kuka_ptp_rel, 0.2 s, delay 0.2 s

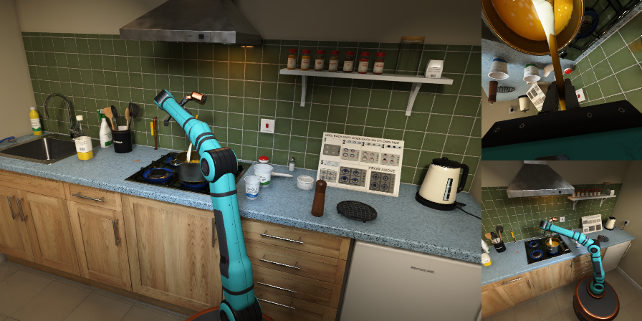R joints -71 13 65 -45 102 89, 433 608 290, 64 -29 -72, 45 89 5, 13. Base. Camera -687 -525 720, 75 56 -36, 60 -80 3

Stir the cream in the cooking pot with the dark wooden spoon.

PTP_REL {A1 0.31, A2 -1.95, A3 3.01, A4 -1.84, A5 1.23, A6 -3.52}
GRIP(0.2)
